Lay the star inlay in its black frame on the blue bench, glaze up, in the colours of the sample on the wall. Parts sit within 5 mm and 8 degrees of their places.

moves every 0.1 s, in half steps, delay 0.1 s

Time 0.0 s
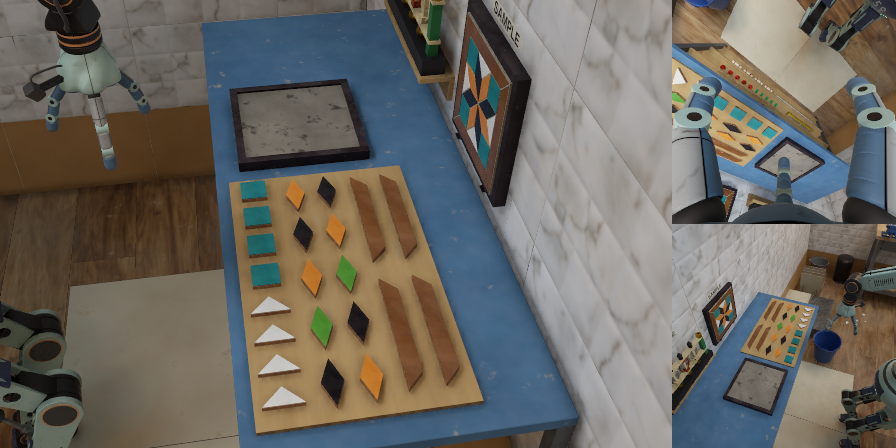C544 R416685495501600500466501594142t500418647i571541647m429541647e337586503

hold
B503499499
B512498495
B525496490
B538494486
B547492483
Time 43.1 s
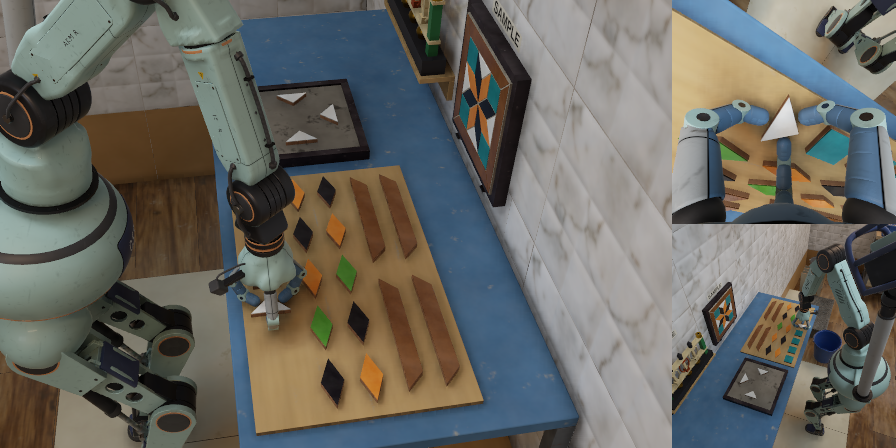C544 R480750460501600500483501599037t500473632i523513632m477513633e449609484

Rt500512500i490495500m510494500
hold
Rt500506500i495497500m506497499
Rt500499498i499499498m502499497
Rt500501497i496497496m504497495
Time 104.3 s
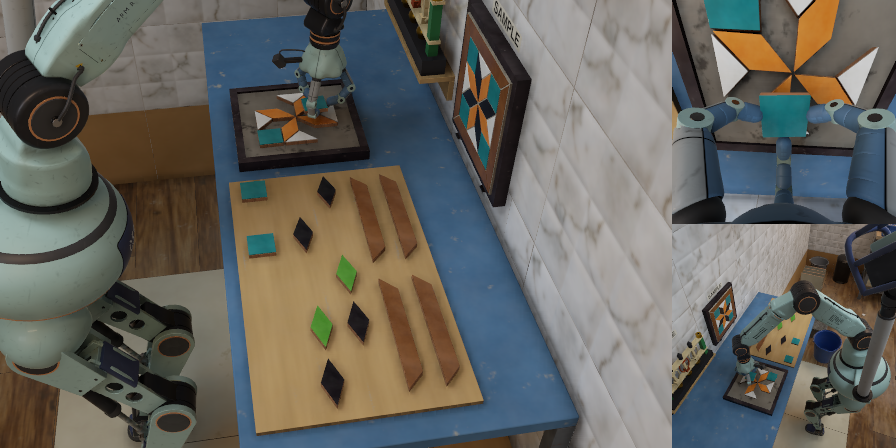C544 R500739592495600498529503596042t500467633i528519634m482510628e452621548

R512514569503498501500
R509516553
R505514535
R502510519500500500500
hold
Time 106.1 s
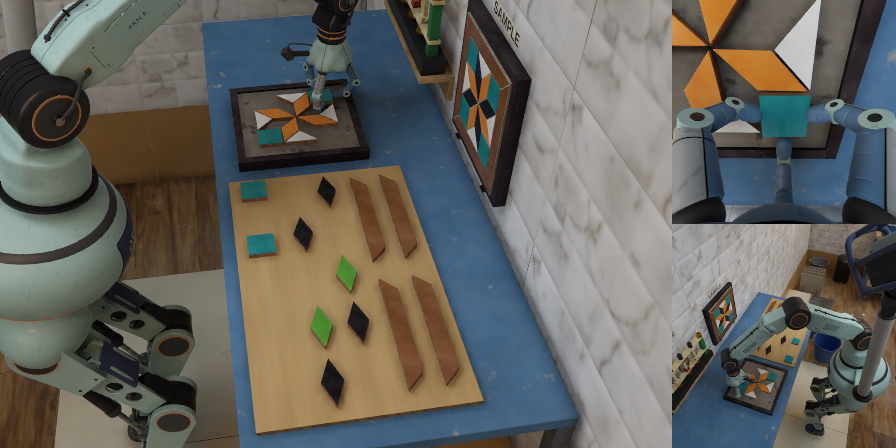C544 R502747607494600499534503594042t500467633i528519634m482510628e455635558

R500500500
Rt500507497i494490496
Rt500502499i498497499
R500496500t500499501i500501501m499501500
Rt500496504i502502504m497502500
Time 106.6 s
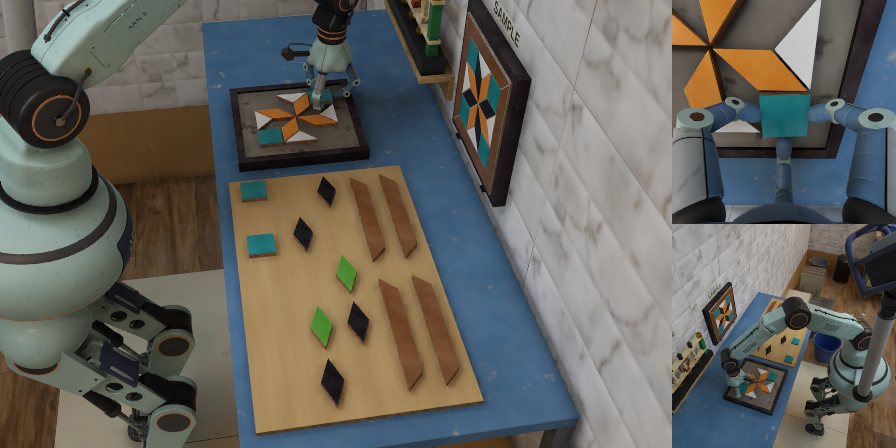C544 R502747607494600499534503594043t500467633i529519634m482510628e455635558

R500496500t500494507i504502506m495503500
R500492500t500491509i506502509m488507511
R499484498t500496505i503500504m489507511
R490476483500504500500t500500501i501498501m490506510
R481474463499508498500
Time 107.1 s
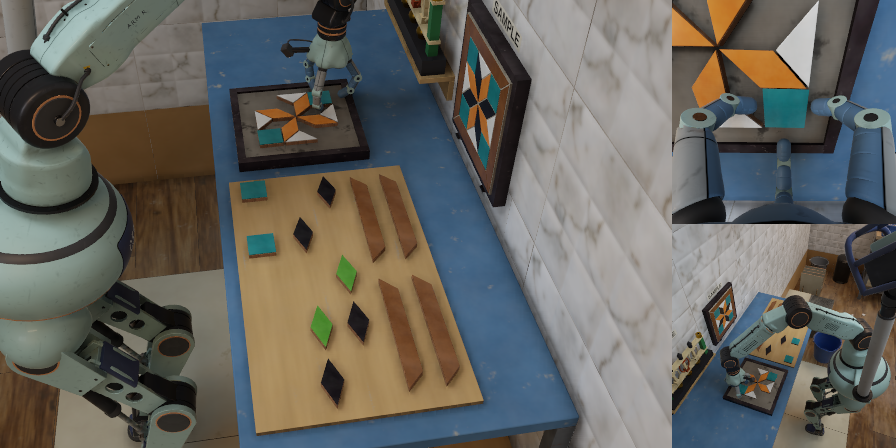C544 R502744606494600499534503594062t500458642i535522642m470517638e454634557

R470472439499514498500t500502499i499499499
R463476422499518498500t500501499
R457486410499520498500
R453496407499520498500
R453498405499520498500
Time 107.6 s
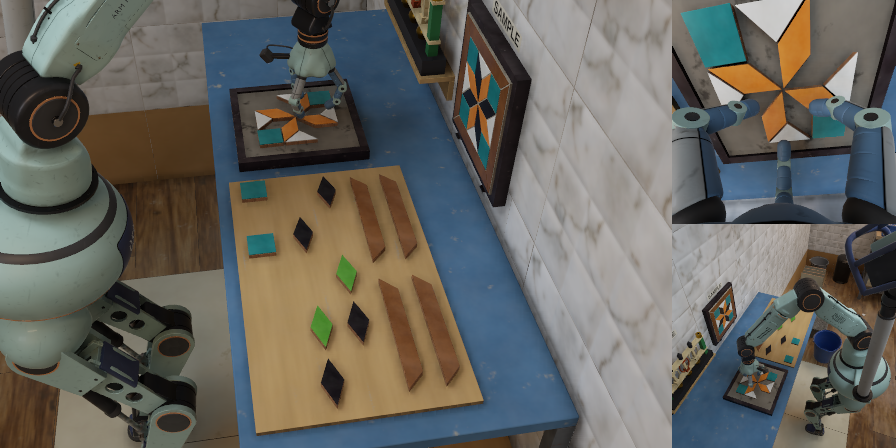C544 R493738587496600500548502588061t500462641i534520641m467519640e449618547

R453498405497520499500m499500500
R453500407497520499500
R453500405499520498500
R452500403499522498500
R454502409499520498500
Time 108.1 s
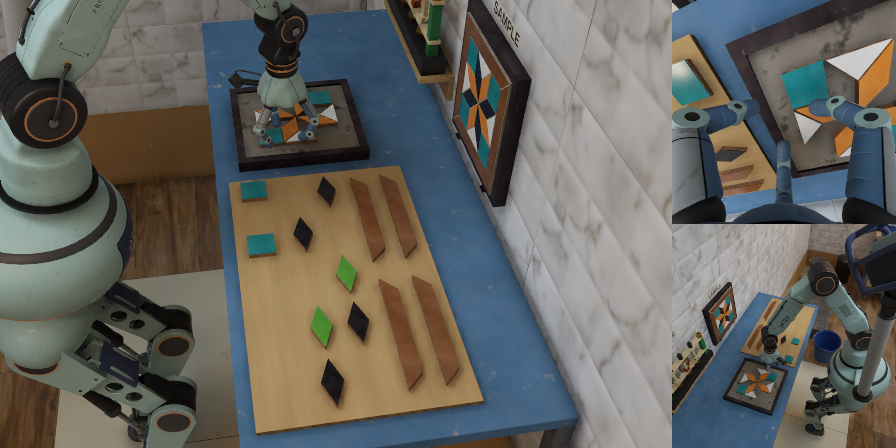C544 R480738561498600501564501577061t500462641i534520641m467519640e442605533

R456510412498520496500
R462518421499518498500
R468520435497514499500
R474518448497510499500
R482514466499508498500
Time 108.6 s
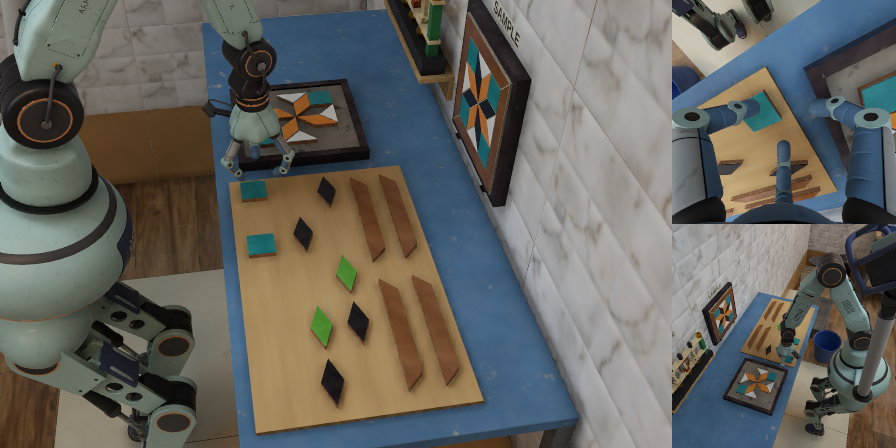C544 R469742540501600500576499566061t500462641i534520641m467519640e438600524

R493510484500504500500
R497506493
hold
R500500500
hold
hold
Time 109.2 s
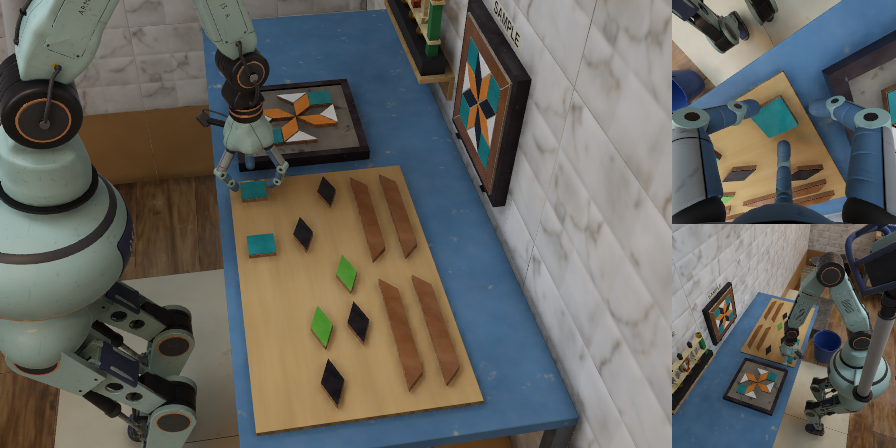C544 R467744537501600500577499564061t500462641i534520641m467519640e439601523

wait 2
R500502500t500501500i499499500m502499500
R500508500t500504499i494496499m506497499
R500518500t500501499i499499500m501500500
R500526500t500504499i495497499m505498499
R500518500t500506498i493496497m507496497
R500506500t500508497i490494496m510494496
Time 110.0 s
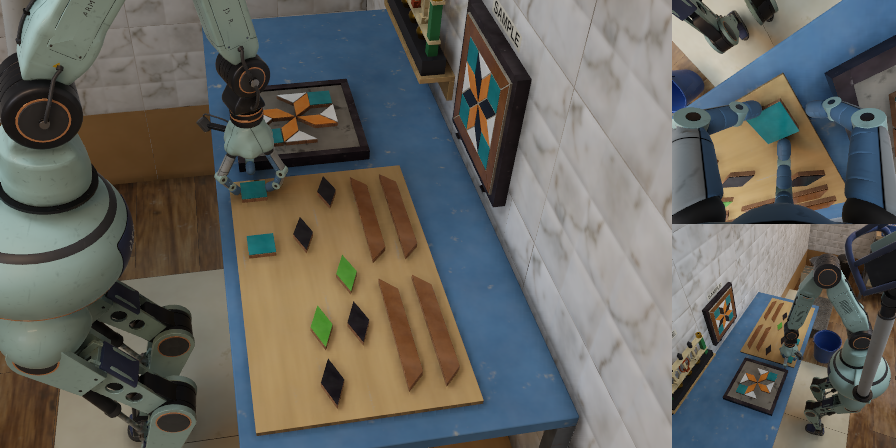C544 R467748537501600500577499564055t500464640i531518641m470518640e442603524

Rt500507498
Rt500506497i496498498m507493496
Ri500500499m505492497
R500502500t500507496i500500499m505492496
R500504500t500509496i496498492m508490490
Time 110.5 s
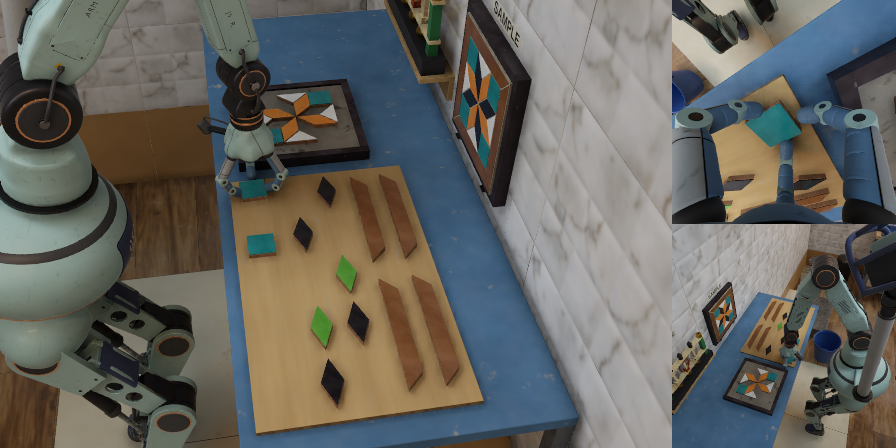C544 R467748537501600500577499564045t500466639i521512636m474519638e443603524

Rt500511491i495497491m508489489
Rt500511491m508489491
Ri500500498m507489494
hold
hold
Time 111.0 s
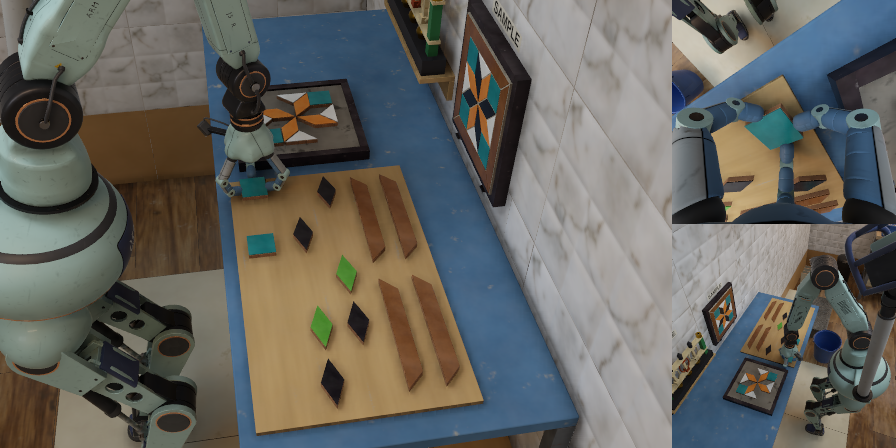C544 R467749537501600500577499564041t500468634i517510628m473520634e443604525

R500490500
R499480503
R501474517
R501472537500502500500
R502470558
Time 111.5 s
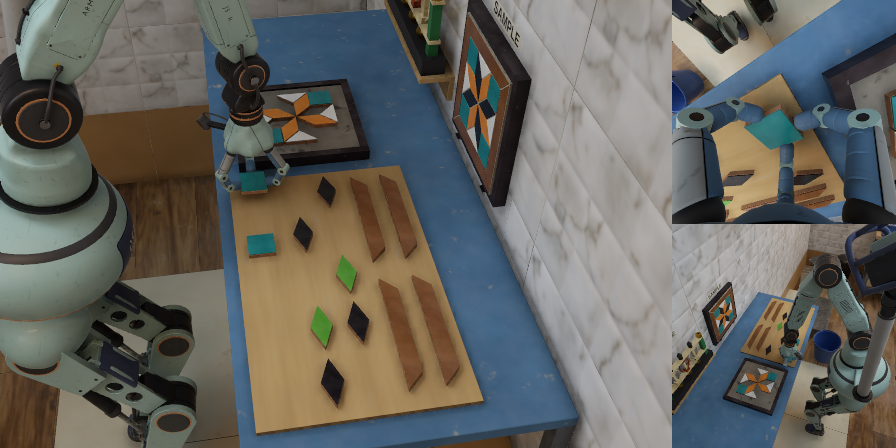C544 R467745538501600500577499564041t500468633i518510628m473520634e440602524

R502472576500502500500t500508497m507487494
R502478587500502500500
R502486591500502500500
R502494591501504502500
R503498593
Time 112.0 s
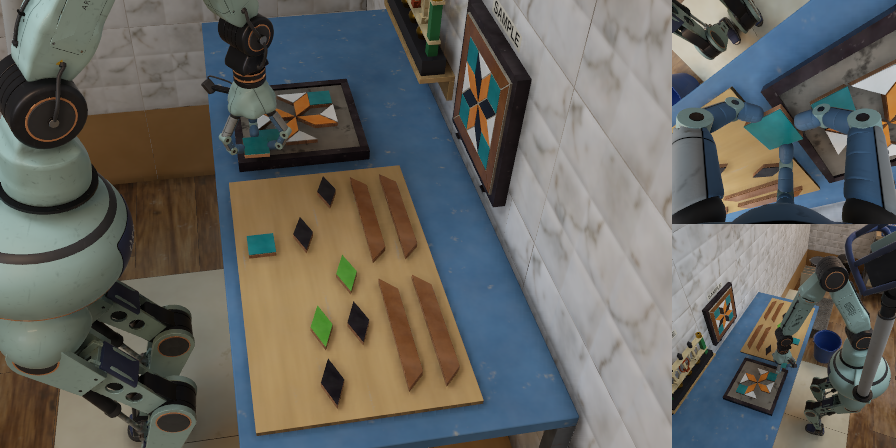C544 R468739558501600499578499562042t500467633i518511628m473519634e435601531

R503500593502502499500
R502500591502504499500
R503500593
R504502591
R502506587502502499500
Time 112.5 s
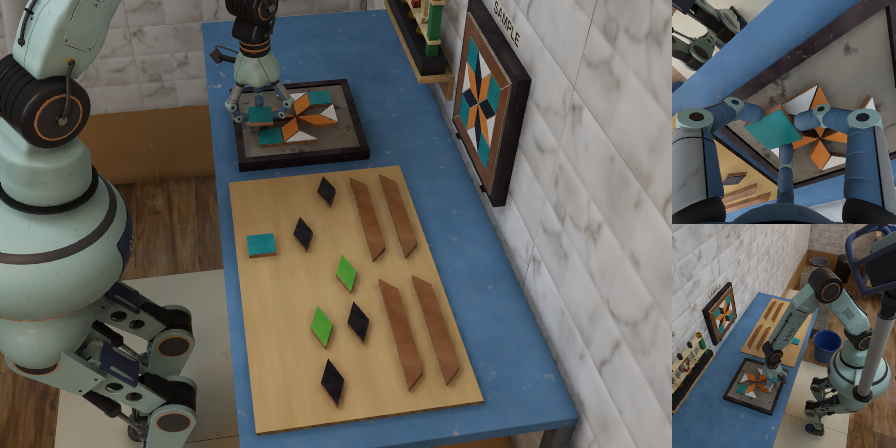C544 R469739584501600500580500559042t500467633i518511628m473519634e436606543

R501508581
R501512565500502500500
R502516548
R501516532502502499500
R501510517
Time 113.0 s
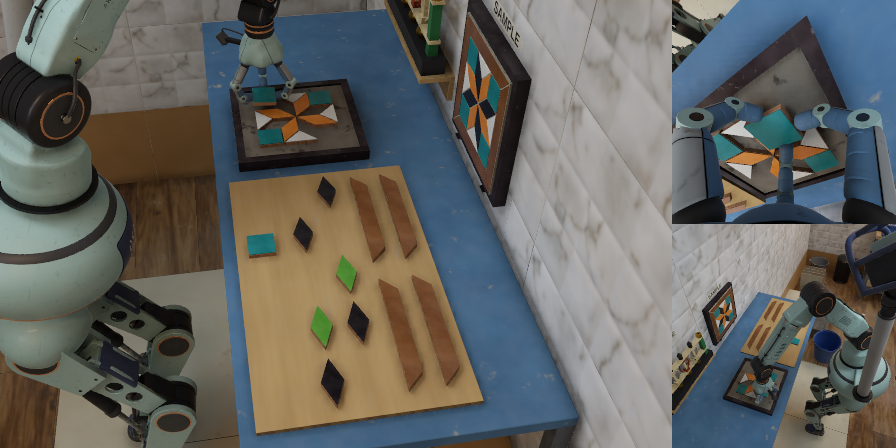C544 R469741603501600499581500558042t500467633i518511628m473519634e438614555

R501504506m507487494
hold
hold
hold
hold
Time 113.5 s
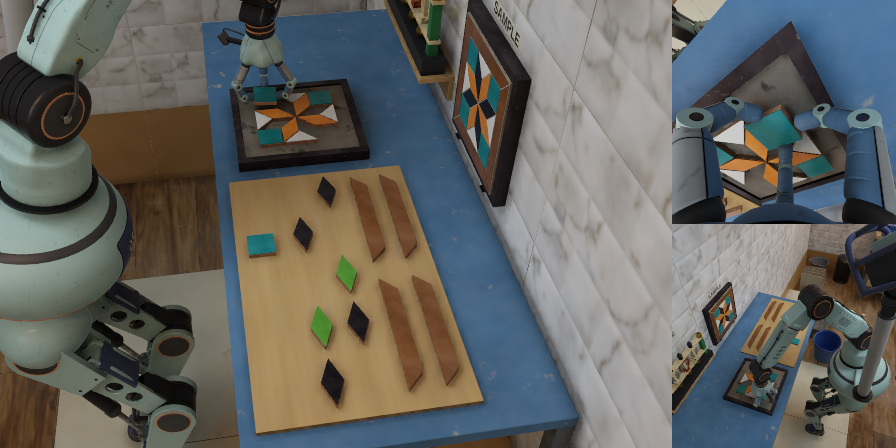C544 R469743605501600500582499558042t500467633i518511628m472518633e438616556

hold
hold
R497504499500494500500
R497508499500490500500
R498516501500492500500
R498520501
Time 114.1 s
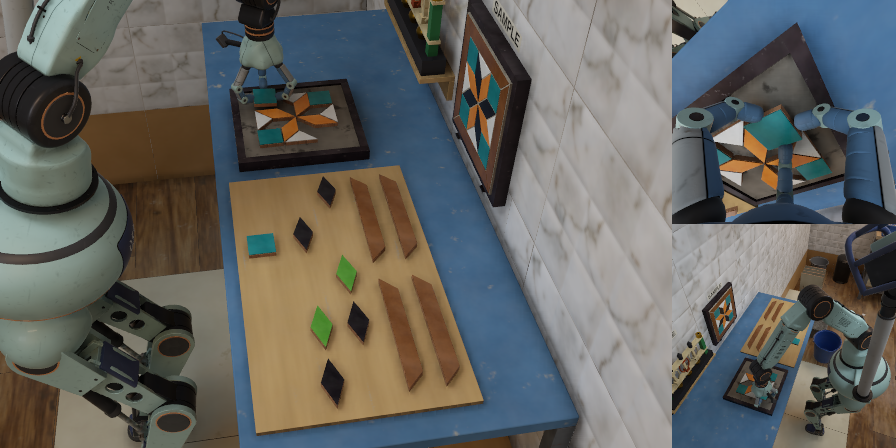C544 R469744605501600500579499561042t500467633i518511628m472518633e438616557

R500514500
hold
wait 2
R500498500t500504499m505494498
Rt500501500m501500500
R500496500t500498503i502501500m498501503
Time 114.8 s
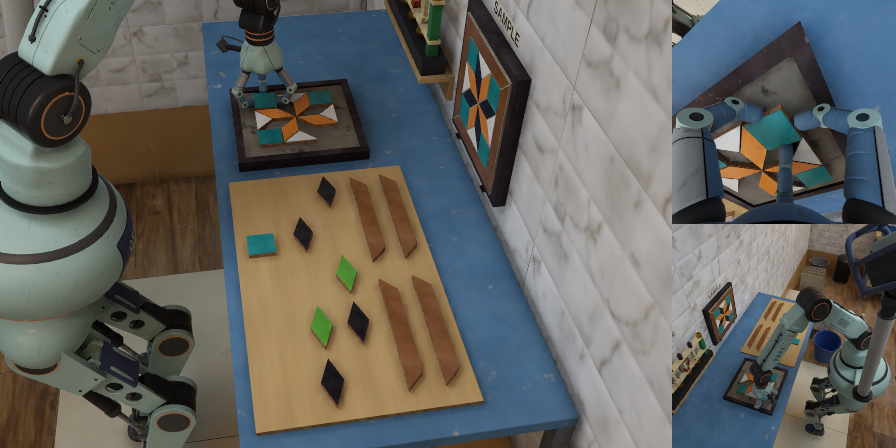C544 R469746605501600500579499562042t500467633i518511628m472518633e439617558

R500496500t500495505i504502500m496502505
R500490500t500492508i511507510m493502509
R500484496t500495506i512507511
R500478480500506500500t500498503i511506510m498499502
R501474458500512500500t500502500m501498499
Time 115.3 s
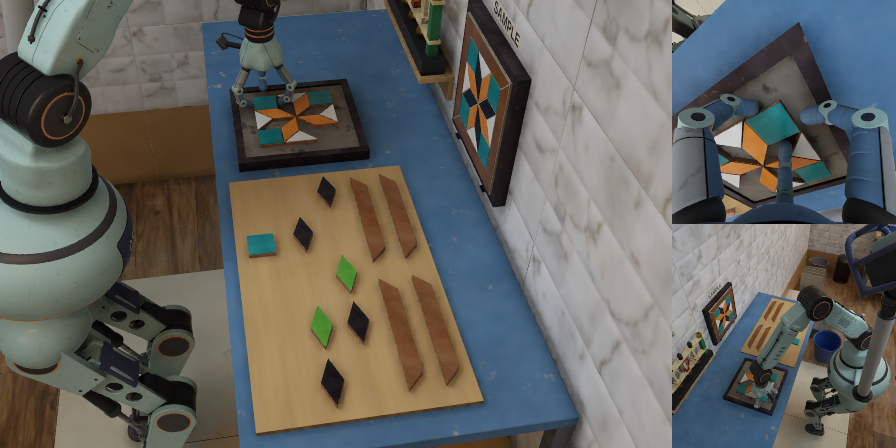C544 R469744605501600500579499562059t500459641i527516636m465522642e438616557

R504474432500518500500t500499500i504502502
R506478412498522501500t500501499
R506486403498524501500t500502499
R506494396500528500500t500502499
R506500396500528500500
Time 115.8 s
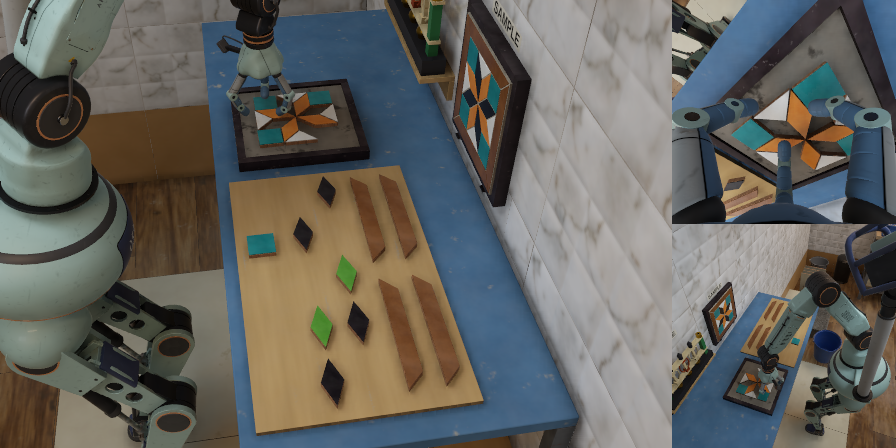C544 R470738586501600500588499547062t500461641i533519640m466520641e437607544

R506500396498526501500t500499500
R505500395498528501500
R505500395498528501500
R506500396498526501500
R507498394497528499500
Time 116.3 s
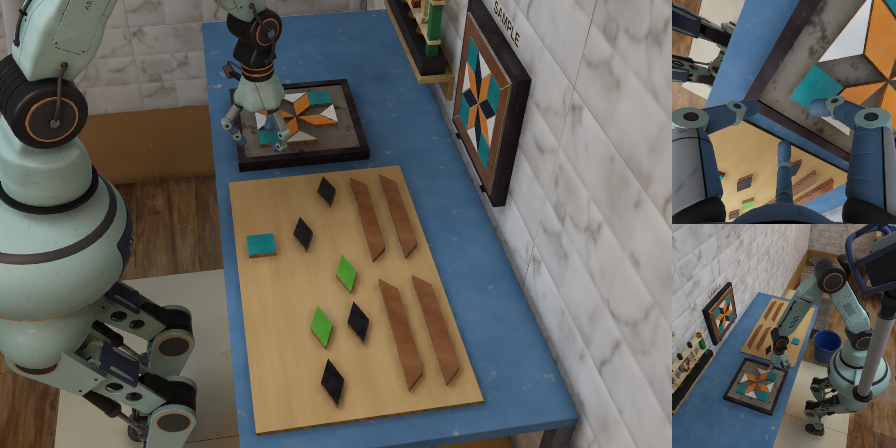C544 R471738558501600500597499523062t500461641i534519640m466520641e437601530

R505498395499528498500
R506500396500528500500
R505500395498528501500
R507500394498528501500
R506502396498526501500
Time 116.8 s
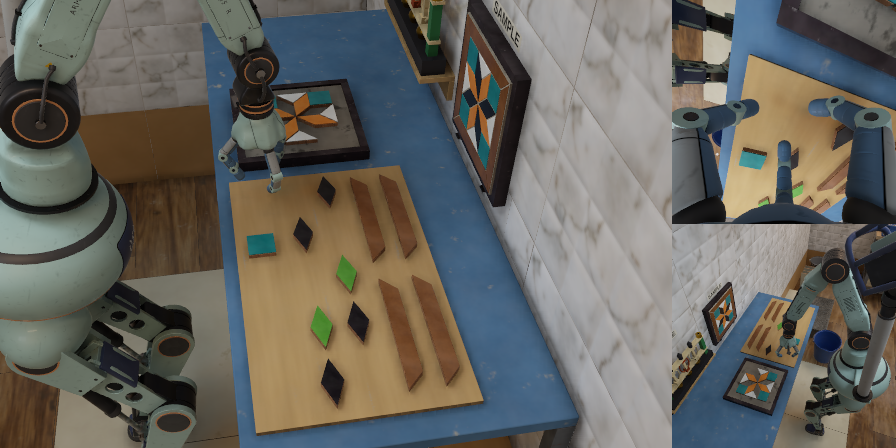C544 R473738528501600501600499497062t500461641i534519640m466520641e436598517

R506504396497526499500
R506512401497526499500
R505520410498524501500
R506520427498518501500
R505518443498514501500
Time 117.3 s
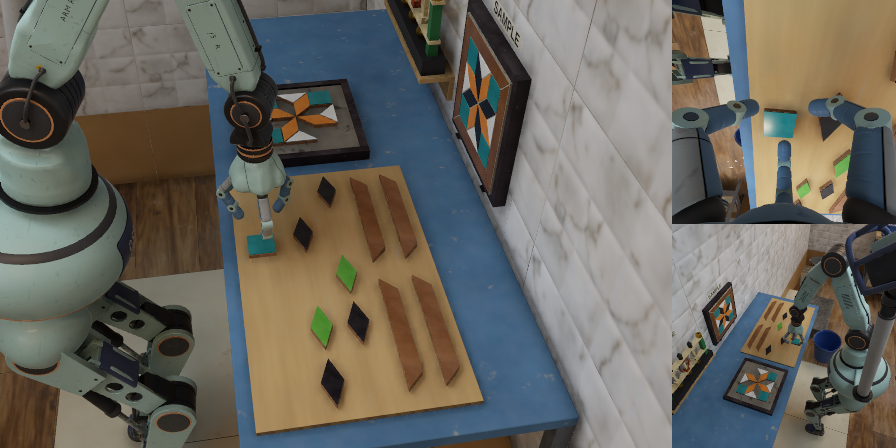C544 R474741502501600500596499473062t500461641i534519640m466520641e439599506

R502516462497510499500
R502512479
R501506493500502500500
hold
R500500500
